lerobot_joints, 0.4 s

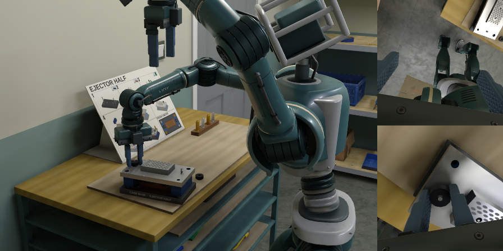R joints 100 6 -106 66 -75 80 -73, 533 -4 98, 0 0 -100, -76 -65 0, 27. L joints -15 147 54 79 145 -115 38, 348 230 496, 0 0 -100, 0 -100 0, 110. Torso joints 412. Base. Camera -13 1266 713, 26 -91 -34, -96 -27 0
{"right_j1.pos": 99.5, "right_j2.pos": 6.2, "right_j3.pos": -106.2, "right_j4.pos": 66.3, "right_j5.pos": -75.3, "right_j6.pos": 80.2, "right_j7.pos": -73.3, "right_grip.pos": 24, "left_j1.pos": -15.3, "left_j2.pos": 146.8, "left_j3.pos": 54.2, "left_j4.pos": 78.9, "left_j5.pos": 144.7, "left_j6.pos": -115.1, "left_j7.pos": 38.3, "left_grip.pos": 100, "t1.pos": 411.8, "forward.pos": 0.0, "left.pos": 0.0, "turn_left.pos": 0.0}

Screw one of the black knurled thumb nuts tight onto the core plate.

{"right_j1.pos": 101.1, "right_j2.pos": 5.8, "right_j3.pos": -108.8, "right_j4.pos": 66.7, "right_j5.pos": -73.2, "right_j6.pos": 78.5, "right_j7.pos": -23.1, "right_grip.pos": 19, "left_j1.pos": -15.3, "left_j2.pos": 146.7, "left_j3.pos": 54.2, "left_j4.pos": 79.0, "left_j5.pos": 144.7, "left_j6.pos": -115.0, "left_j7.pos": 38.4, "left_grip.pos": 100, "t1.pos": 411.8, "forward.pos": 0.0, "left.pos": 0.0, "turn_left.pos": 0.0}
